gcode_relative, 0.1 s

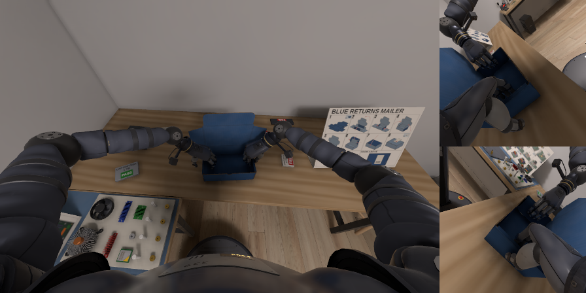R 502 -160 43, 1 0 -100, -23 97 0, 3, tips 16 36 124, 20 55 126, 3 53 124, -13 49 122, -27 50 109. L 487 72 46, 0 -1 -100, 6 100 -1, 63, tips 15 -8 124, 21 -86 125, 4 -86 125, -12 -86 122, -28 -88 109. Base. Head -1 52. Camera 123 -1 665, 61 -1 -79, -1 -100 0

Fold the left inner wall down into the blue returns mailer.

T1 G91 G1 X0.0 Y0.0 Z0.0 A0.0 B0.0 C0.0 S0.0
T2 G91 G1 X0.0 Y0.0 Z0.0 A0.0 B0.0 C0.0 S62.2
